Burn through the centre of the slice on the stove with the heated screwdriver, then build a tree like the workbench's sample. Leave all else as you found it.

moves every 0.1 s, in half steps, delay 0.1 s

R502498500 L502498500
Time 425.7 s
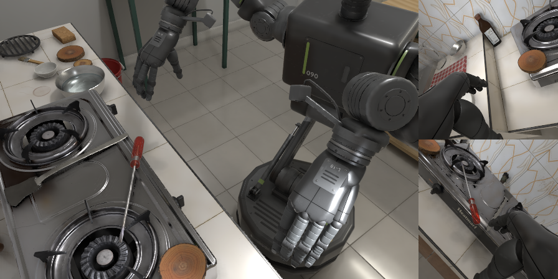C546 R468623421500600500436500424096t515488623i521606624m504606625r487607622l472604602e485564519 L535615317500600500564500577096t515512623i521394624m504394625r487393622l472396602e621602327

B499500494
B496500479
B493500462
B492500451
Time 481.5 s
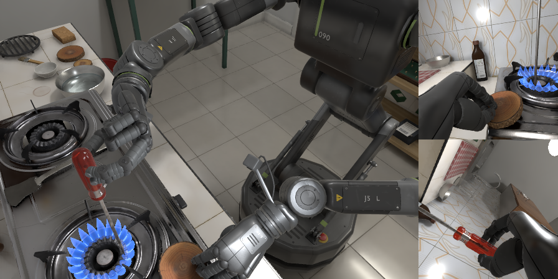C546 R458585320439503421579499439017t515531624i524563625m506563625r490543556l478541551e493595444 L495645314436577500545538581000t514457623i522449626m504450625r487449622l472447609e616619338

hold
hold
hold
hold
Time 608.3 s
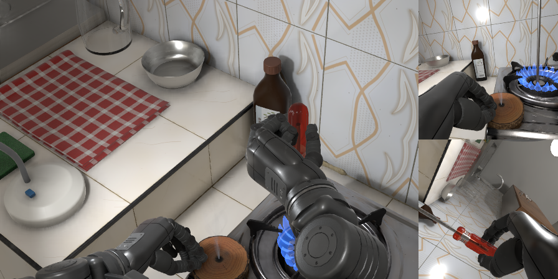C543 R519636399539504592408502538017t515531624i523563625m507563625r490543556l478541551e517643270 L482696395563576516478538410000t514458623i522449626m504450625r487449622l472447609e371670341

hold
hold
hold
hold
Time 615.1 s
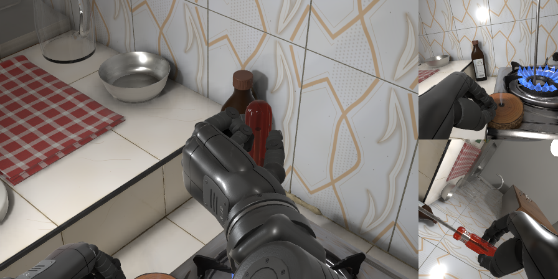C537 R515590366542504590409502542017t515530624i523563626m506563625r490543556l478541551e508598237 L478651364563576514474538411000t514458623i522449626m504450625r487449622l472447609e365624314

hold
hold
hold
hold
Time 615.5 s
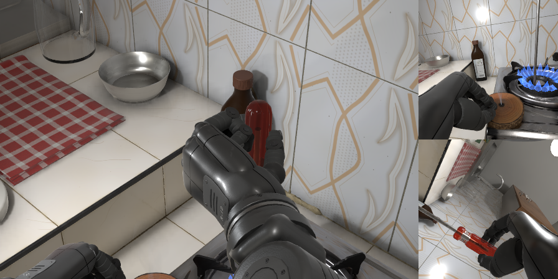C537 R515590366542504590409502542017t515530624i523563626m506563625r490543556l478541551e508598237 L478651364563576514474538411000t514458623i522449626m504450625r487449622l472447609e365624314

hold
hold
hold
hold
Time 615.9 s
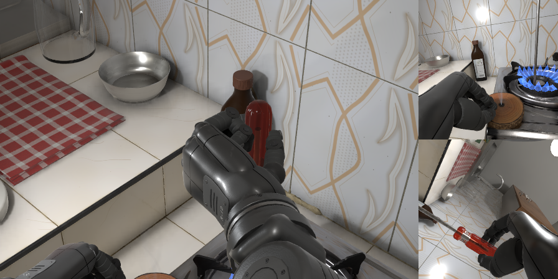C537 R515590366542504590409502542017t515530624i523563626m506563625r490543556l478541551e508598237 L478651364563576514474538411000t514458623i522449626m504450625r487449622l472447609e365624314

hold
hold
hold
hold
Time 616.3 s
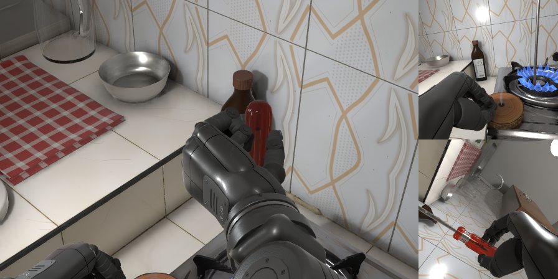C537 R515590366542504590409502542017t515530624i523563626m506563625r490543556l478541551e508598237 L478651364563576514474538411000t514458623i522449626m504450625r487449622l472447609e365624314

hold
hold
hold
hold
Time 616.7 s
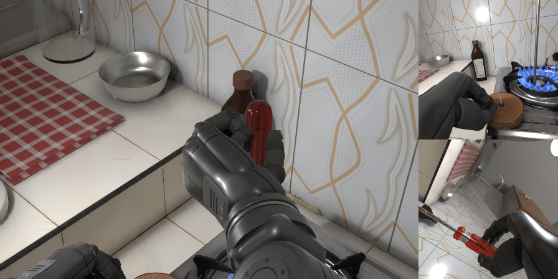C537 R515590366542504590409502542017t515530624i523563626m506563625r490543556l478541551e508598237 L478651364563576514474538411000t514458623i522449626m504450625r487449622l472447609e365624314

hold
hold
hold
hold
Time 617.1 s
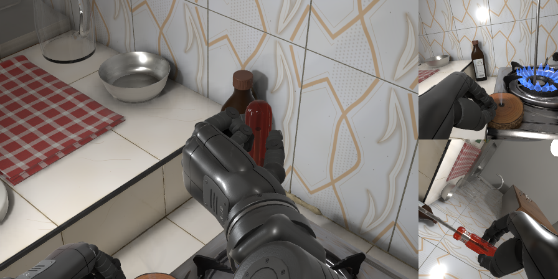C537 R515590366542504590409502542017t515530624i523563626m506563625r490543556l478541551e508598237 L478651364563576514474538411000t514458623i522449626m504450625r487449622l472447609e365624314

hold
hold
hold
hold
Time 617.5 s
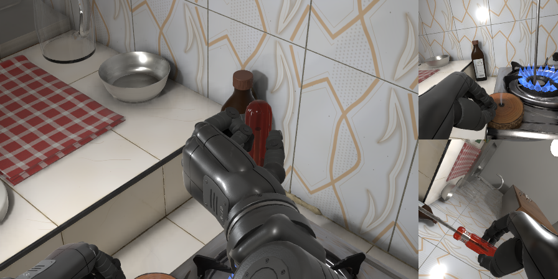C537 R515590366542504590409502542017t515530624i523563626m506563625r490543556l478541551e508598237 L478651364563576514474538411000t514458623i522449626m504450625r487449622l472447609e365624314

hold
hold
Rt500524491i499487495
hold
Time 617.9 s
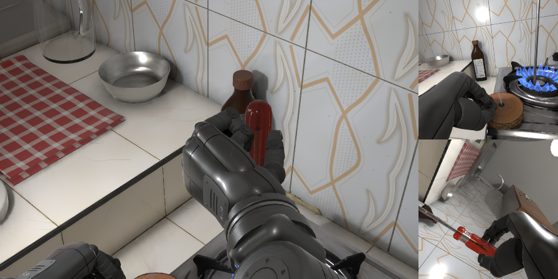C537 R515590366542504590409502542017t515530624i523563626m506563625r490543556l478541551e508598237 L478651364563576514474538411000t514458623i522449626m504450625r487449622l472447609e365624314

hold
hold
hold
hold
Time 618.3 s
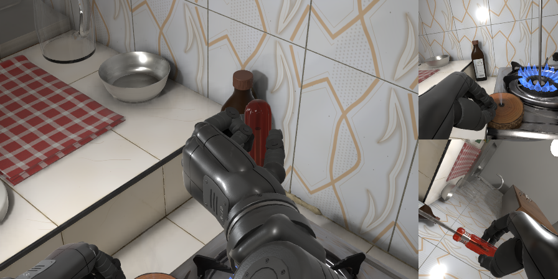C537 R515590366542504590409502542017t514530624i524562625m506563625r490543556l478541551e508598237 L478651364563576514474538411000t514458623i522449626m504450625r487449622l472447609e365624314

hold
hold
hold
R499498498505500505500
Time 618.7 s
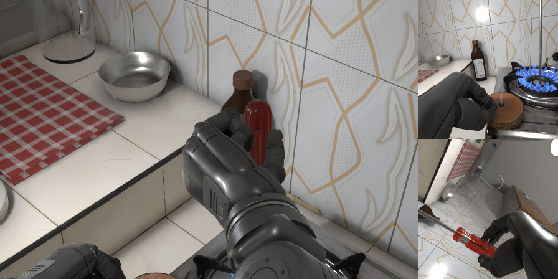C537 R515590366542504590409502542017t514530624i524562625m506563625r490543556l478541551e508598237 L478651364563576514474538411000t514458623i522449626m504450625r487449622l472447609e365624314

R499498498510500509500
hold
R501498496503500503500
hold
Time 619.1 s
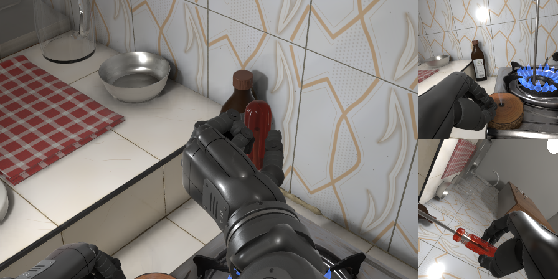C537 R515590367542502591409496542017t514530624i524562625m506563625r490543556l478541551e507601237 L478651364563576514474538411000t514458623i522449626m504450625r487449622l472447609e365624314

Rt502525491i498488496
hold
hold
hold
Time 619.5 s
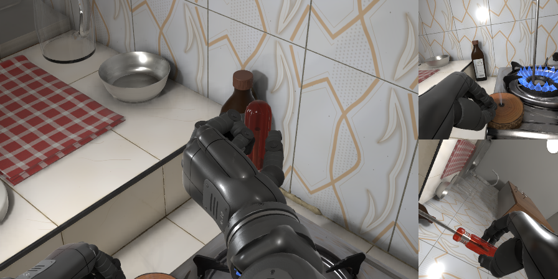C537 R515590367542502591409496542017t514530624i523562625m506563625r490543556l478541551e507601237 L478651364563576514474538411000t514458623i522449626m504450625r487449622l472447609e365624314

hold
hold
hold
hold
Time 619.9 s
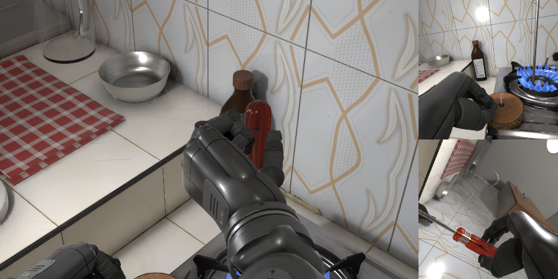C537 R515590367542502591409496542017t514530624i523562625m506563625r490543556l478541551e507601237 L478651364563576514474538411000t514458623i522449626m504450625r487449622l472447609e365624314

hold
Rt503525491
hold
hold
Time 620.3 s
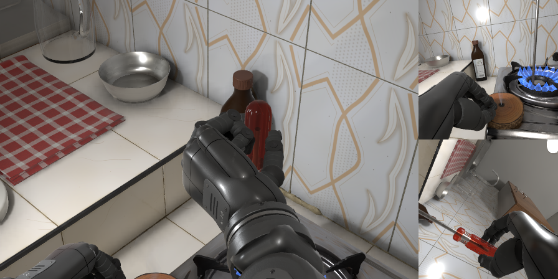C537 R515590367542502591409496542017t515530624i523562625m506563625r490543556l478541551e507601237 L478651364563576514474538411000t514458623i522449626m504450625r487449622l472447609e365624314

hold
hold
hold
hold
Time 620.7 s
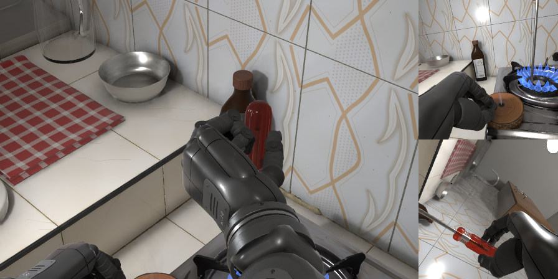C537 R515590367542502591409496542017t515530624i523563625m506563625r490543556l478541551e507601237 L478651364563576514474538411000t514458623i522449626m504450625r487449622l472447609e365624314

hold
hold
hold
hold
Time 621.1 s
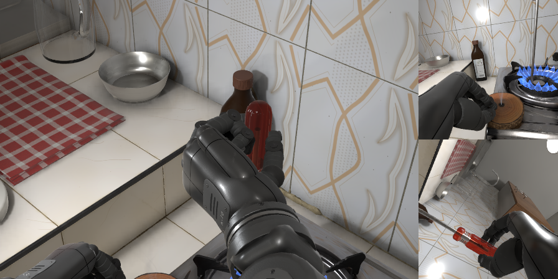C537 R515590367542502591409496542017t515530624i523563625m506563625r490543556l478541551e507601237 L478651364563576514474538411000t514458623i522449626m504450625r487449622l472447609e365624314

hold
hold
hold
hold
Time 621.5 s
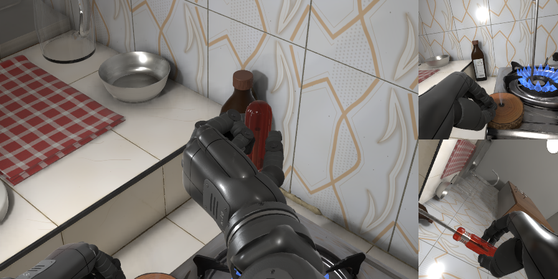C537 R515590367542502591409496542017t515530624i523563625m506563625r490543556l478541551e507601237 L478651364563576514474538411000t514458623i522449626m504450625r487449622l472447609e365624314

hold
hold
hold
hold
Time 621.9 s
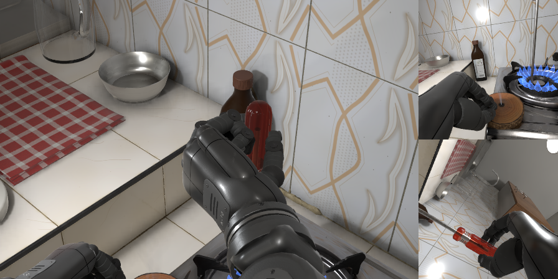C537 R515590367542502591409496542017t515530624i523563625m506563625r490543556l478541551e507601237 L478651364563576514474538411000t514458623i522449626m504450625r487449622l472447609e365624314

hold
hold
hold
hold
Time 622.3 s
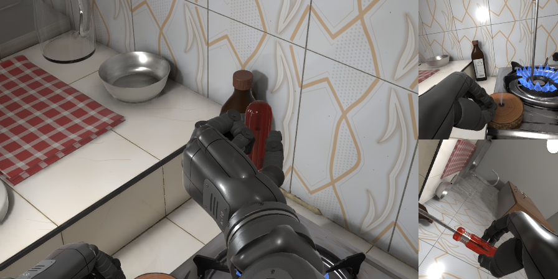C537 R515590367542502591409496542017t515530624i523563625m506563625r490543556l478541551e507601237 L478651364563576514474538411000t514458623i522449626m504450625r487449622l472447609e365624314

hold
hold
hold
hold
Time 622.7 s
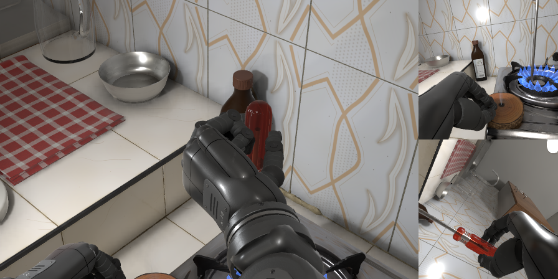C537 R515590367542502591409496542017t515530624i523563625m506563625r490543556l478541551e507601237 L478651364563576514474538411000t514458623i522449626m504450625r487449622l472447609e365624314

hold
hold
hold
hold
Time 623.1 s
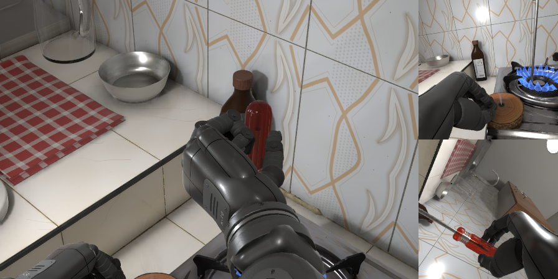C537 R515590367542502591409496542017t515530624i523563625m506563625r490543556l478541551e507601237 L478651364563576514474538411000t514458623i522449626m504450625r487449622l472447609e365624314

R489480495500498500500
R475464494500494500500
R454462493500488500500t504525491
R438474492498480500500
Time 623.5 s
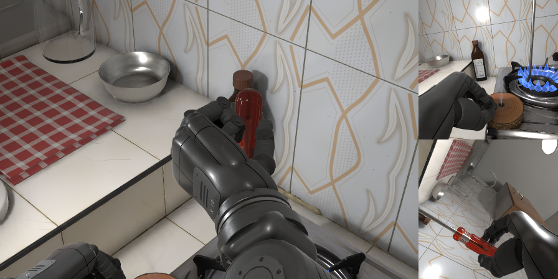C537 R511586366540502592408496540017t515530624i523562625m506563625r490543556l478541551e508599237 L478651364563576514474538411000t514458623i522449626m504450625r487449622l472447609e365624314

R426484493499474498500
R424494492500472498500
R428504493500474500500
R438508494500478500500
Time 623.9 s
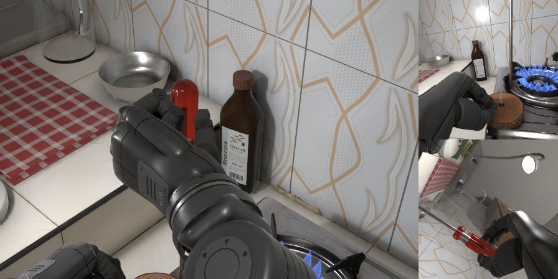C537 R493584366520502598402497520017t516530624i523563625m506563625r490543556l478541551e505599239 L478651364563576514474538411000t514458623i522449626m504450625r487449622l472447609e365624314

R458514494500486500500
R475516494
R489510495500498500500
hold
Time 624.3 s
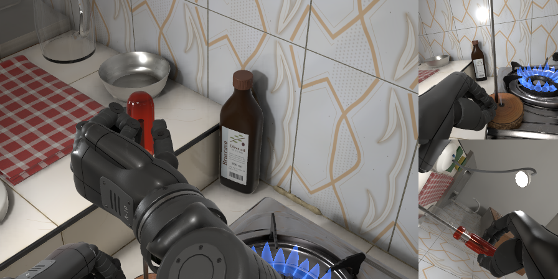C537 R487587365514502599401497514017t516530624i523563625m506562625r490543556l478541551e504602240 L478651364563576514474538411000t514458623i522449626m504450625r487449622l472447609e365624314

hold
Rt501525491
hold
hold
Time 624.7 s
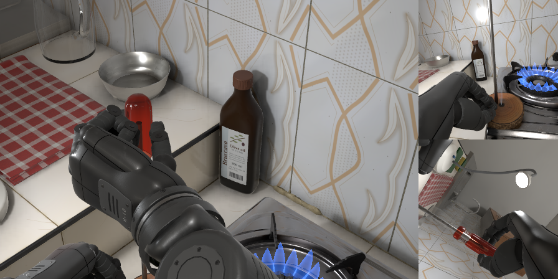C537 R487587365514502599401497514017t516530624i523563625m506563625r490543556l478541551e504602240 L478651364563576514474538411000t514458623i522449626m504450625r487449622l472447609e365624314

R512498494
R518500492
R516506492
R505508495
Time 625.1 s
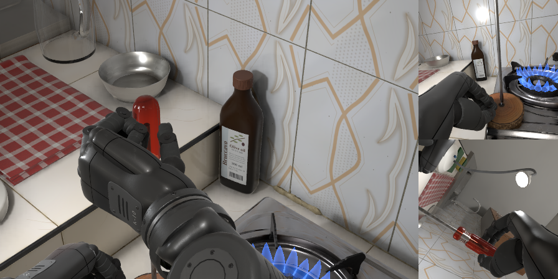C537 R489588365514503599401497514017t515530624i523563625m506563625r490543556l478541551e505603239 L478651364563576514474538411000t514458623i522449626m504450625r487449622l472447609e365624314

R500510498
R500508498
hold
R501504496
